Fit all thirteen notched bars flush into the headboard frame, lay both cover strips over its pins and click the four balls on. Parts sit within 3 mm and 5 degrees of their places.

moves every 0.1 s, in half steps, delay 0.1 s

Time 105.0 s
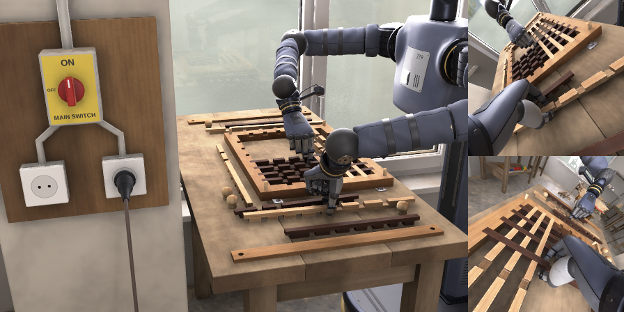C522 R556643601512599498521495402010t515530624i515565626m507545564r490542558l478541552e555577700 L557644524500600500518500402002t515466624i516442625m507455562r490457556l478458551e633576491

Rl500499504
Rr500500502l501499504
R500490500m500500502r500500502
R500472500m500500502r500500502e499478502
R497450507500506500500m500500502r500500502l500500501e503464512
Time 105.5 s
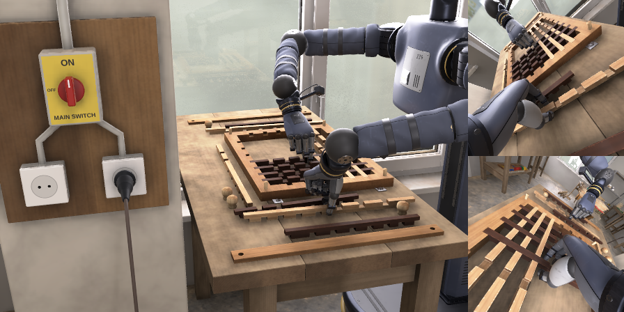C522 R556643601512599498521495402010t515529624i515565626m506543572r490540563l479539558e555577700 L557644524500600500518500402002t515466624i516442625m507455562r490457556l478458551e633576491

R494432519500520500500r500500502e510448531
R491436535499536502500r500500502
R489462550501548503500
R486484555502556501500
R486496555502558501500
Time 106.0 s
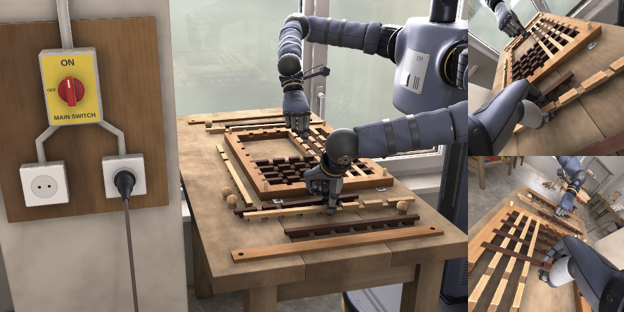C522 R553628608510599495496496400010t515529624i515565626m506543574r490540566l479539559e559563711 L557644524500600500518500402002t515466624i516442625m507455562r490457556l478458551e633577491

R485498553502558501500 L500488500
R485500553502558501500 L500470500
R486500555502558501500 L500446511500494500500e509474495
R485498557501558503500 L498424530500484500500
R484498554501558503500 L494426557499470502500
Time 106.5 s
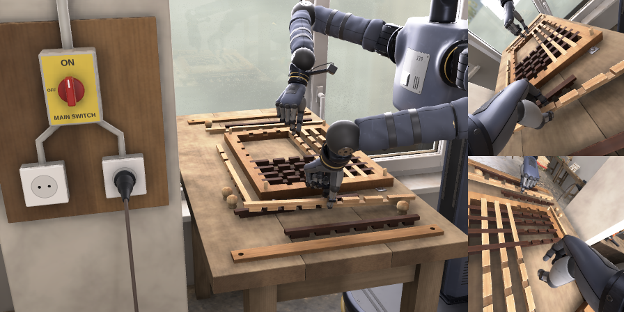C522 R549628623505600493444497417010t515529624i515565626m506543574r490540566l479539559e567556724 L557638525500600500520500402002t515466624i516442626m507455562r490457556l478458551e634574490

R484500554502558501500 L493448583499456502500
R485500553503558499500 L491470597499448502500
R486502551503556499500 L493486598499446502500
R485502548504552500500e501500503 L494494596499448502500e479476508
R487500544504548500500e499494497 L494496592499450502500e461472513
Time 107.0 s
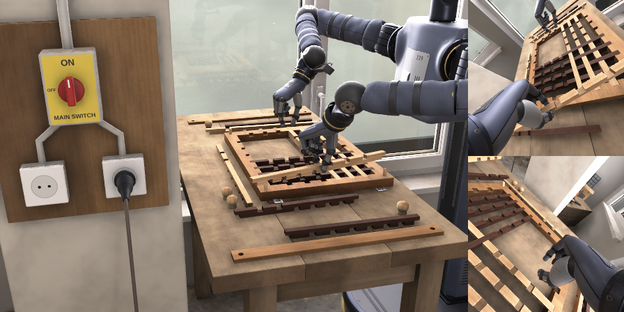C522 R545628638500600492409497459010t515529624i515565626m506543574r490540566l479539559e572560731 L555625547499600498557499418002t515466624i516442626m507455562r490457556l478458551e637569490

R487500543503546499500e499496497 L494498587499452502500e450476519
R489500543503548499500e497500497 L494500587500452500500e436492526
R488500547503550499500e495500496 L493500589499450502500e422514537
R485500548503552499500e496498494 L490500594499448502500e401520550
R484502550503554499500e494498493 L490498601499444502500
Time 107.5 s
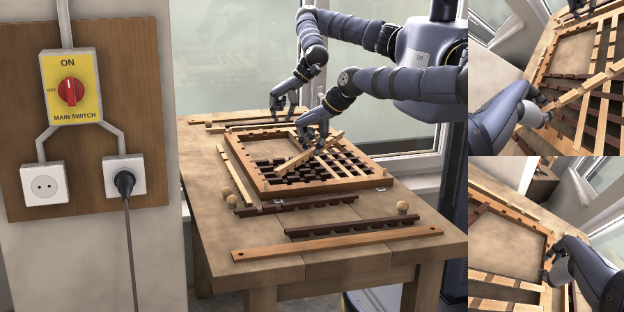C522 R541628651498600495400498505010t515529624i515565626m506543574r490540566l479539559e572560731 L554625572499600496588499452002t515466624i516442626m507455562r490457556l478458551e621565496

R485500553503556499500e495500496 L489500602499442502500
R484500554503558499500e494500493 L491506603499444502500
R484500554502558496500e496500494 L492516591499450502500
R484500554502556496500 L494530572497460501500
R485500553503556499500 L496536547498474499500
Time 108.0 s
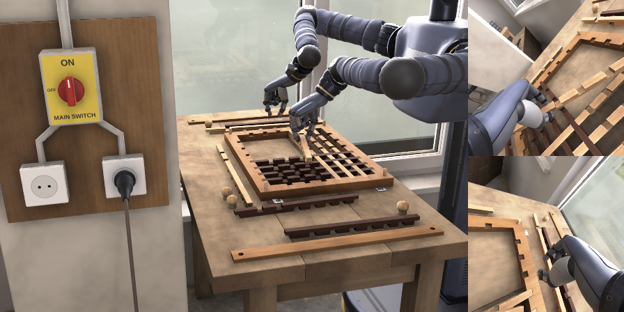C522 R536628666497600498418499557010t515529624i515565626m506543574r490540566l479539559e571560730 L551627599500600494600500501002t515466624i516442626m507455562r490457556l478458551e590567523

R485500553503558499500 L499534522500488500500
R485500553501558498500 L500524504
R485502553501556498500e501504503 L500510500
R486512546501550498500e498504499 L502502501500500500500
R488530541501542498500e495512496 Lt503486495
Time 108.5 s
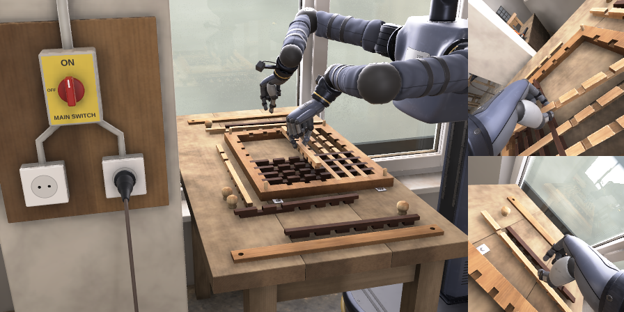C522 R532628681498600500460500591010t515529624i515565626m506543574r490540566l479539559e571562731 L550634606501600494599500513002t515466624i516442626m507455562r490457556l478458551e584572533

R492540527501528498500
R497538512500514500500
R498526504500504500500
hold
hold
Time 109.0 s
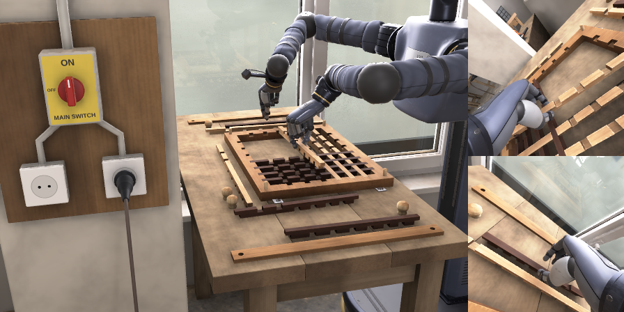C522 R530637687500600500482500598010t515529624i515565626m506543574r490540566l479539559e570566730 L550634606501600494599500513002t516466624i516442626m507455562r490457556l478458551e584572533

hold
hold
hold
L501506498496504500500
L499512497489508500500
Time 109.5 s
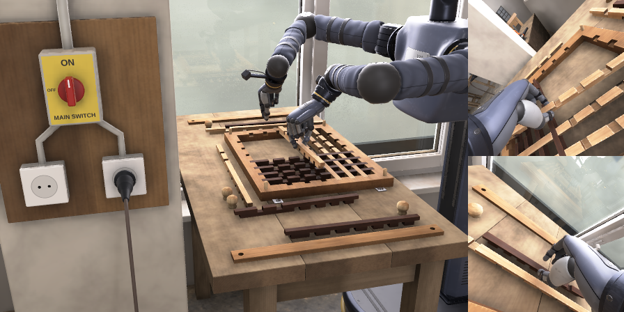C522 R530637687500600500481500598010t515529624i515565626m506543574r490540566l479539559e570566730 L550634606501600494599500513002t516466624i516442626m507455562r490457556l478458551e584572533

L500512500487506499500
L501508503487500499500
L499506502490494498500
L499504502494492499500
L500502500497490501500
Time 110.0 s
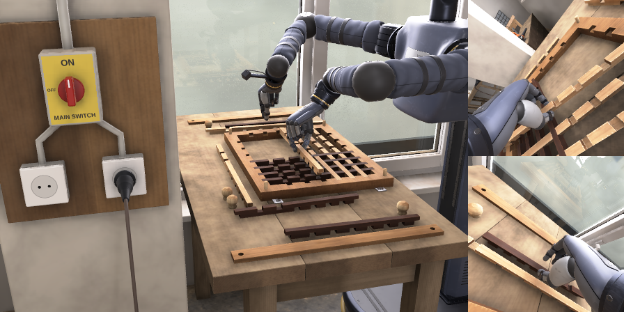C522 R530637688500600500481500598010t515529624i515565626m506543574r490540566l479539559e570566730 L550637606502599483599500512002t516466624i516442626m507455562r490457556l478458551e582572537

L500500500500488500500
L501498498500488500500
L500498500500490500500t501486495
L500500500498490499500
L500500500500490500500
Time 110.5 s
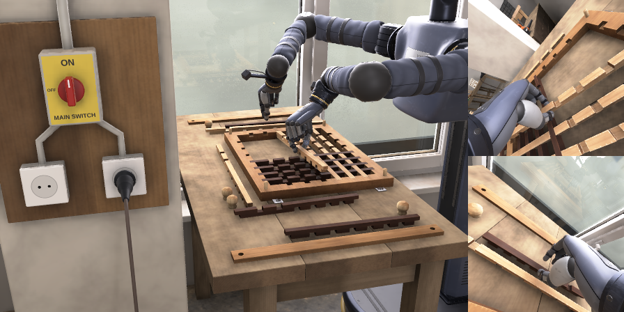C522 R530637687500600500481500598010t515529624i515565626m506543574r490540566l479539559e570566730 L550637605504598483598500522002t516466624i516442626m507455562r490457556l478458551e581572540

L500500500500490500500
L500500500500490500500
hold
L501500498500498500500
hold
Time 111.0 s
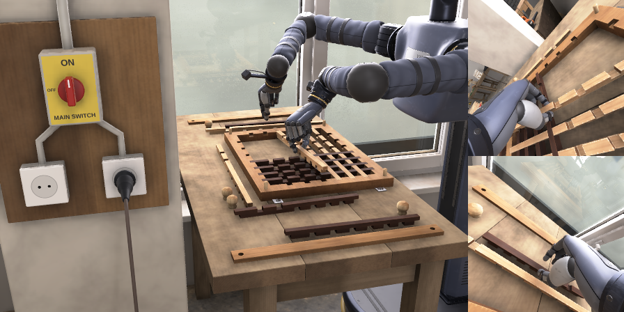C522 R530637687500600500481500598010t515529624i515565626m506543574r490540566l479539559e570566730 L550637605505598483596500530002t514465624i516442626m507455562r490457556l478458551e580573542

hold
hold
L501504503504504502500
L501510503506508501500
L502512501506508501500
L501510498505508502500
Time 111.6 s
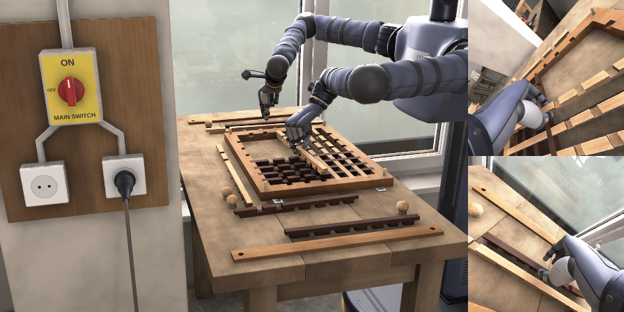C522 R530637688500600500481500598010t515529624i515565626m506543574r490540566l479539559e570566730 L550638606505599485596500527002t515465624i516442626m507455562r490457556l478458551e580574540

L501510498507506503500e507502485
L501508498510504502500
L501508498508504501500
L501506498508504501500
L501504498508502501500
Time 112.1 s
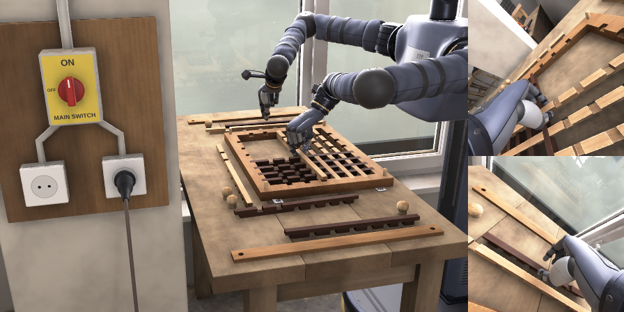C522 R530637687500600500481500598010t515529624i515565626m506543574r490540566l479539559e570565730 L550641606502600492598500522002t515465624i516442626m507455562r490457556l478458551e582576536

L499502497506500501500
L499504497508500501500
L501506498510500502500
hold
L500502500
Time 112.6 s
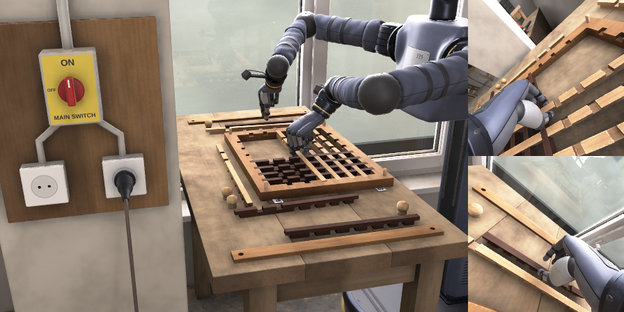C522 R530637688500600500481500598010t515529624i515565626m506543574r490540566l479539559e570565730 L550643606500600500598500521002t516465624i516442626m507455562r490457556l478458551e585578532

hold
hold
hold
Lt501493498i501507498
Lt499500500i500500501
Lt500502500i500499500
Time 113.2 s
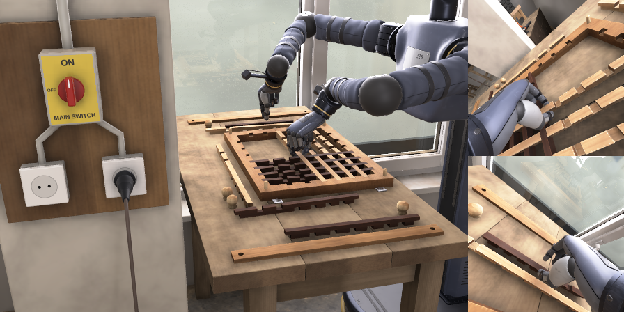C522 R530637687500600500481500598010t515529624i515565626m506543574r490540566l479539559e570565730 L550643606500600501598500521002t515466624i516442626m507455562r490457556l478458551e585578531

Lt500503500i500498500
Lt501504500i500497499
Lt500503500i499496500
Li499496500m500500502r500501502l500501501
Lm500500504r500502504l500501503
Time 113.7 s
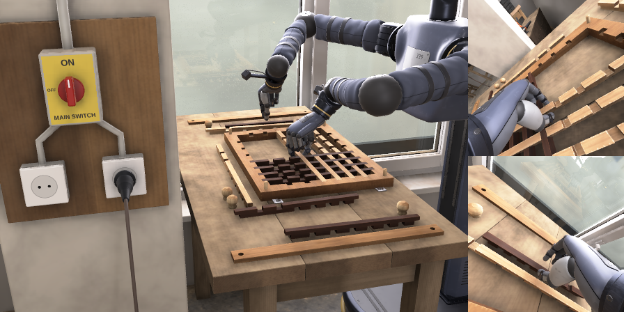C522 R530637687500600500481500598010t515529624i515565626m506543574r490540566l479539559e570565730 L550643606500600501598500521009t516470624i516438626m507455562r490457556l478458551e585578531

Lm500501508r500502507l500502506
Lm500501505
L500490500l500501502
L500472500m500500502r500500502l501500502
L500452489500506500500r500500502
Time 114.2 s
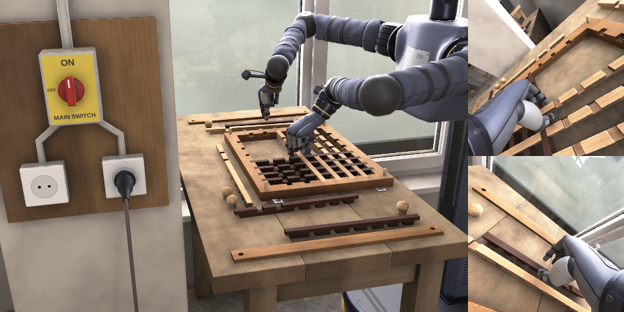C522 R530637687500600500481500598010t515529624i515565626m506543574r490540566l479539559e570565730 L550642606500600501598500521010t515471624i515435626m507456569r490459563l478461556e585578531

Re502500501 L499436469500518500500r500500502e526452452
L495440443500532500500m499500502r500500502l500500502
L494462421500546500500m499500502
R501498498 L492482406500554500500m500500502
L492496402501556498500m500500502e601490407
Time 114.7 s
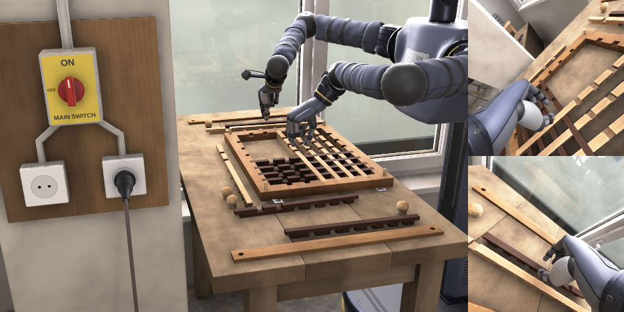C522 R530637688500600500481500598010t515529624i515565626m506543574r490540566l479539559e570565730 L549629594500600500600500498010t515471624i515435626m506457572r490459565l478461559e596569515

L492500406500556500500m500500502
L491500413500554500500
L492500415500552500500
L492500415499552502500
L492500415499552502500
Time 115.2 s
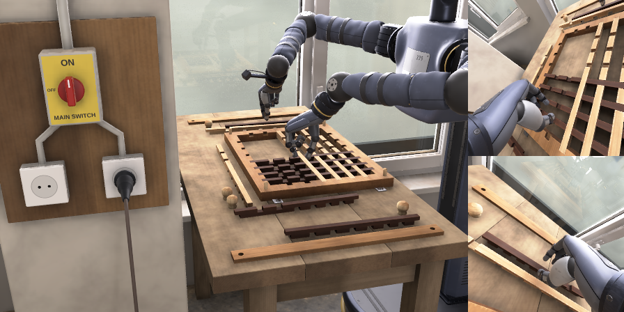C522 R530637688500600500481500598010t515529624i515565626m506543574r490540566l479539559e570565730 L547628569501600500586499448010t515471624i515435626m506457574r490459566l478461559e620568496

L491500417500552500500
L492500415500552500500e515530491
L493504413500554500500
L493508413500554500500
L493518424500548500500
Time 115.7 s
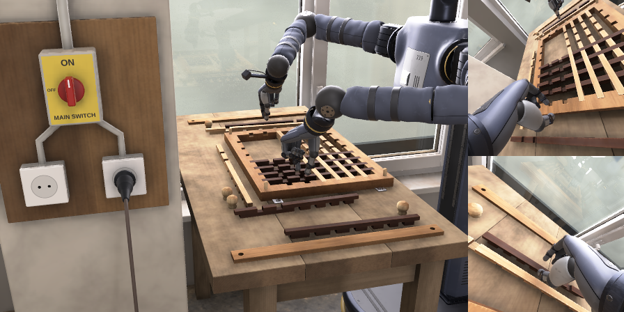C522 R530637687500600500481500598010t515529624i515565626m506543574r490540566l479539559e570565730 L545628544501600500551500414010t515471624i515435626m506457574r490459566l478461559e627574493

L494534440499538502500
L496538465499524502500
L499534487498510499500
L500522496
hold
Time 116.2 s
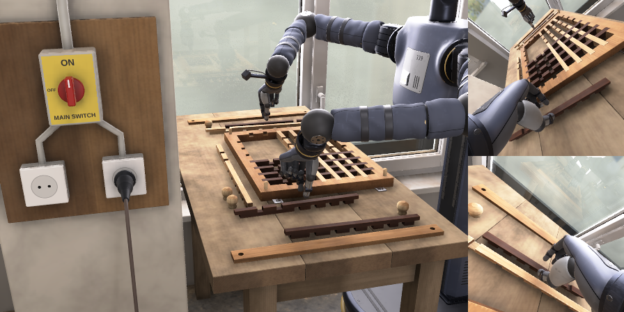C522 R530637687500600500481500598010t515529624i515565626m506543574r490540566l479539559e570565730 L544636531500600501524501403010t515471624i515435626m506457574r490459566l478461559e623579495

hold
hold
hold
L502508501
L502518501
L500522500
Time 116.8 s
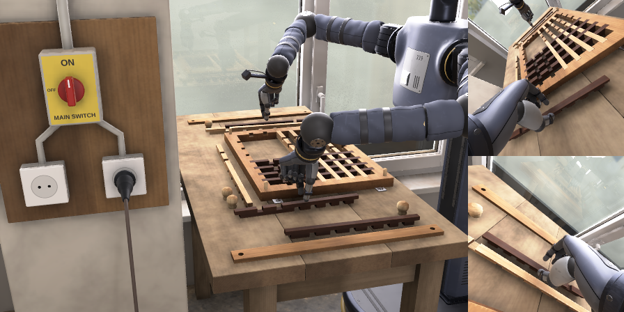C522 R530637687500600500481500598010t515529624i515565626m506543574r490540566l479539559e570565730 L544638531500600500524500403010t515471624i515435626m506457574r490459566l478461559e623580495

L499522502
L501520503
L500516500e495500502
L500510500
hold
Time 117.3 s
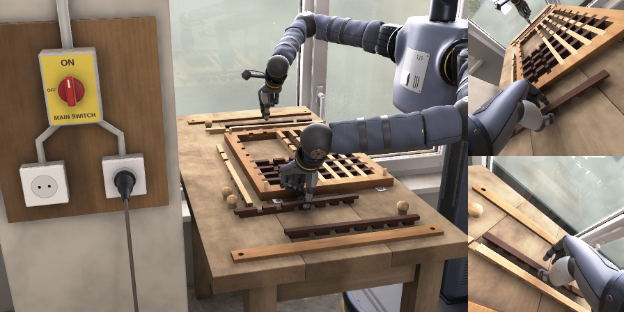C522 R530637687500600500481500598010t515529624i515565626m506543574r490540566l479539559e570565730 L544644531501600500524500403010t515471624i515435626m506457574r490459566l478461559e622581496

hold
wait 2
Lt500496500i501507499
hold
hold
Lt500497500i500504500
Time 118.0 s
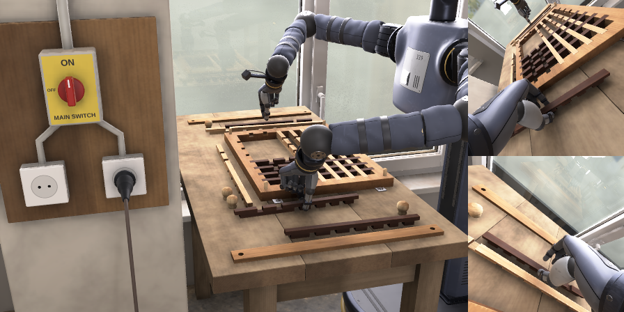C522 R530637687500600500481500598010t515529624i515565626m506543574r490540566l479539559e570565730 L544644531500600500524500403004t515468624i516440625m506457574r490459566l478461559e622581496

Lt500498499i500502499
Lt501493498i501508498m500500498r500500498l501500499
Lt501488496i502512495m500500497r500500497l501500497
Lt501487496i502512495
Lt501486496i502512495m500500497r500500497
Li502512496m500500497r500500497l501500498
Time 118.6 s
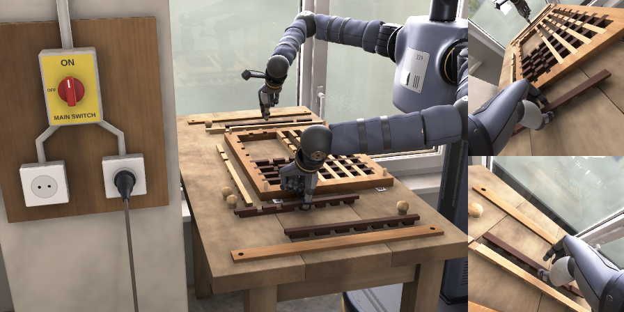C522 R530637687500600500481500598010t515529624i515565626m506543574r490540566l479539559e570565730 L544644531500600500524500403002t515467624i516443625m506456572r490459563l479461556e622581496

L500488500m500500497l501499498
L500472500m500500497r500500497l500499498
L500450509500502500500
L504430526m500500497r500499497l500500498
L506428551501502498500
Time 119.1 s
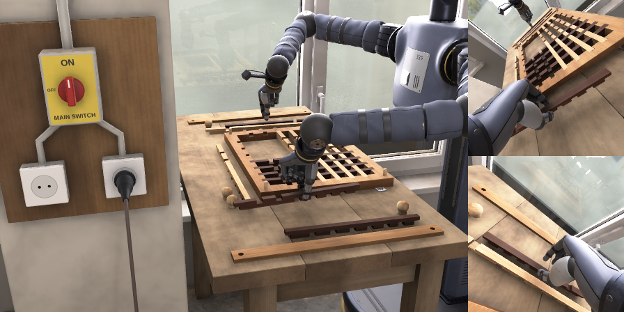C522 R530637687500600500481500598010t515529624i515565626m506543574r490540566l479539559e570565730 L544636532500600500523500403002t515466624i516442625m506456567r490459559l479460554e622579495

L510444579m500500497l500499498e485472504
L512466600502504496500m500500497r499499498
L511482608502504496500
L512492611502504496500
L512498611502504496500m500499499r500499499l500499499e458494525
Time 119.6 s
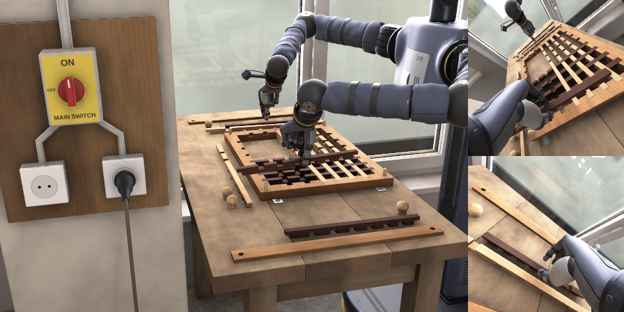C522 R530637688500600500481500598010t515529624i515565626m506543574r490540566l479539559e570565730 L546625557503600501520500402002t515466624i516442625m506456563r490458556l478459552e618574497

L512500611502504496500e454492530
L514500610502504496500e451494535
L514500610502504496500e450494539
L512498611502504496500
L512502609
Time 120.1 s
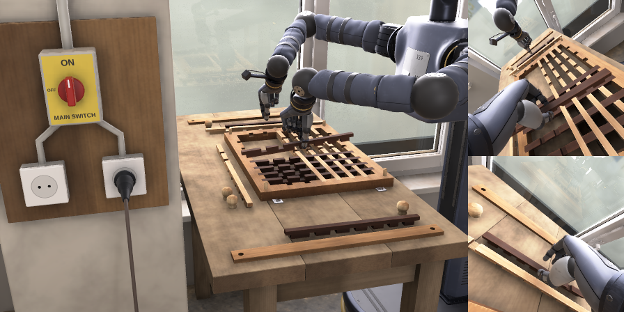C522 R530637687500600500481500598010t515529624i515565626m506543574r490540566l479539559e570565730 L550625588507600501516500401002t515466624i516442625m506455563r490457556l478458551e605572506

L513508602501502498500
L511516588502504496500e456500553
L507528567
L504532544
L504530521500500500500
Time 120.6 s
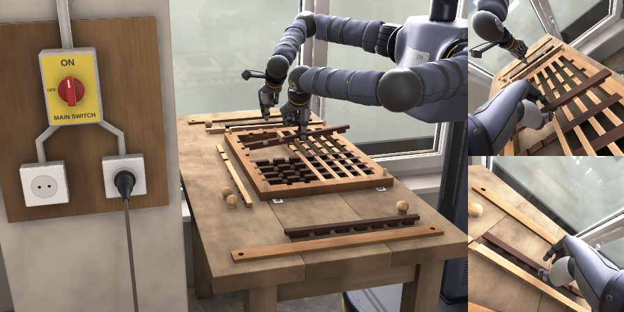C522 R530637688500600500481500598010t515529624i515565626m506543574r490540566l479539559e570565730 L553630612510600501514500401002t515466624i516442625m506455563r490457556l478458551e592573520

L502520505
L500508500
L500502500
hold
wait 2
L501506498502500495500
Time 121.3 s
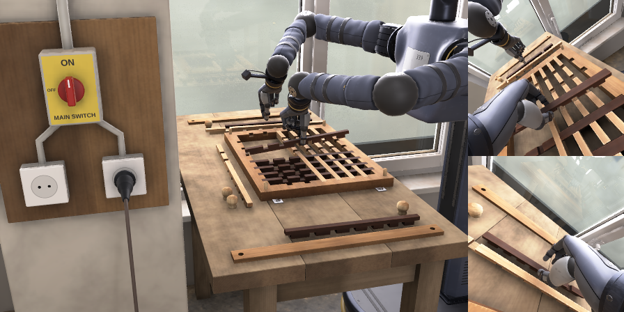C522 R530637688500600500481500598010t515529624i515565626m506543574r490540566l479539559e570565730 L553633614510600501514500401002t515466624i516442625m506455563r490457556l478458551e590575522

L501512498506500492500
L498512499505500489500
L498508499503500488500
L500504500501496492500
L500502500501492494500
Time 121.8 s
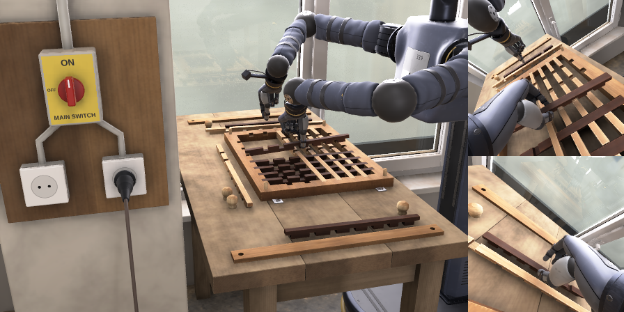C522 R530637687500600500481500598010t515529624i515565626m506543574r490540566l479539559e570565730 L553636614518598505514502401002t515466624i516442625m506455563r490457556l478458551e590579523

L498502499499490497500
L501502498500488500500
L501500498500490500500
L500498500500490500500
L500500500500490500500t503488496e502488496
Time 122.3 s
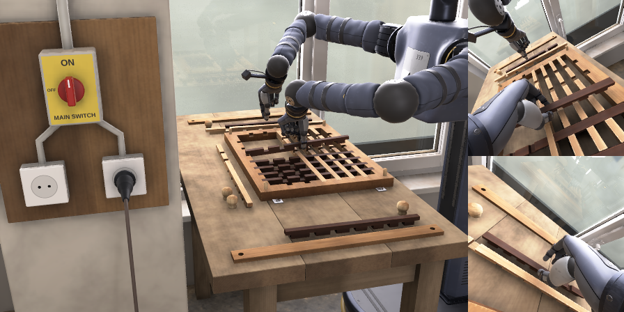C522 R530637687500600500481500598010t515529624i515565626m506543574r490540566l479539559e570565730 L553636613520598507523502403002t514466624i516442625m506455563r490457556l478458551e591579522

L500500500500490500500
L502500501500490500500
L503500499499490502500
hold
L500500500500498500500
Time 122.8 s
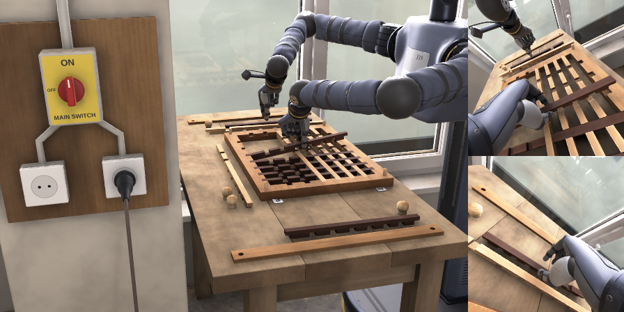C522 R530637688500600500481500598010t515529624i515565626m506543574r490540566l479539559e570565730 L553637614519598508532502405002t515466624i516442625m506455563r490457556l478458551e592576520

hold
hold
hold
L500506500498508504500
L499512502499516508500
L499514502499514508500
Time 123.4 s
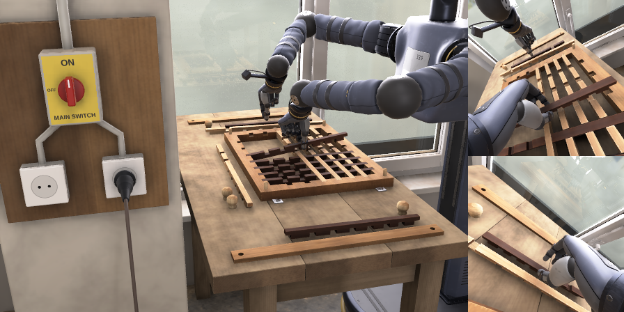C522 R530637687500600500481500598010t515529624i515565626m506543574r490540566l479539559e570565730 L553637614518598507531502405002t515466624i516442625m506455563r490457556l478458551e591577520

L502514501497510507500
L503512499498506510500
L503508499498504510500
L504506502498504510500
L503506503498502510500
